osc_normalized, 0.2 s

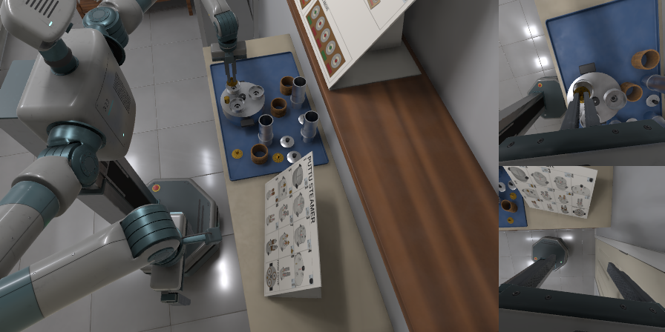R 370 -475 474, 0 0 -100, 0 -100 0, 128. L 433 331 182, -1 -1 -100, 100 9 -1, 11. Base. Camera 532 -618 1209, -3 47 -88, 100 -1 -4

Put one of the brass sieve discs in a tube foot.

[0.002, -0.002, -0.001, 0.000, 0.000, 0.000, -1.00, 0.002, 0.001, -0.043, 0.000, 0.000, 0.000, 1.00, 0.000, 0.000, 0.000]
